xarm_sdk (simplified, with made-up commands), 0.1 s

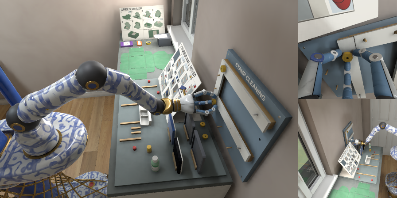R 820 64 223, 100 0 0, 0 -70 71, 33, tips 0 -25 146, 21 12 147, -21 12 146. Base. Camera 514 -516 801, 3 74 -67, 100 -8 -4
arm.set_servo_cartesian([820.1, 64.2, 223.3, 90.0, -44.7, 90.0])
arm.set_gripper_position(197)
arm.move_thumb(0.0, -24.6, 146.4)
arm.move_index(21.1, 12.3, 146.6)
arm.move_middle(-20.9, 12.3, 146.2)
base.move(0.0, 0.0, 0.0)

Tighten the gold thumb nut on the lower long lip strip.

arm.set_servo_cartesian([820.1, 65.2, 222.7, 90.0, -45.1, 89.9])
arm.set_gripper_position(183)
arm.move_thumb(0.0, -22.6, 146.4)
arm.move_index(19.1, 11.3, 146.6)
arm.move_middle(-18.9, 11.3, 146.2)
base.move(0.0, -0.1, 0.0)
